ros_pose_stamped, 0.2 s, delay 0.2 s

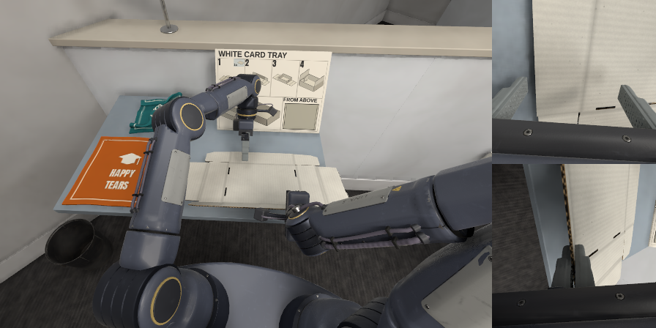R 336 -57 108, 57 7 -82, 81 11 57, 2. L 556 108 54, -50 -7 -87, -86 -12 50, 110. Base. Camera 45 13 695, 58 11 -81, 18 -98 0
right_pose: {position: {x: 0.3362, y: -0.0570, z: 0.1081}, orientation: {x: 0.628, y: 0.718, z: 0.226, w: 0.199}}
right_gripper: {position: 0.0022}
left_pose: {position: {x: 0.5564, y: 0.1078, z: 0.0543}, orientation: {x: 0.727, y: -0.636, z: -0.171, w: 0.195}}
left_gripper: {position: 0.1100}
base: {forward: 0.0000, left: 0.0000, turn_left: 0.000}

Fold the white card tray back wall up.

right_pose: {position: {x: 0.3369, y: -0.0573, z: 0.1309}, orientation: {x: 0.628, y: 0.717, z: 0.228, w: 0.199}}
right_gripper: {position: 0.0000}
left_pose: {position: {x: 0.5565, y: 0.0971, z: 0.0534}, orientation: {x: 0.727, y: -0.636, z: -0.171, w: 0.195}}
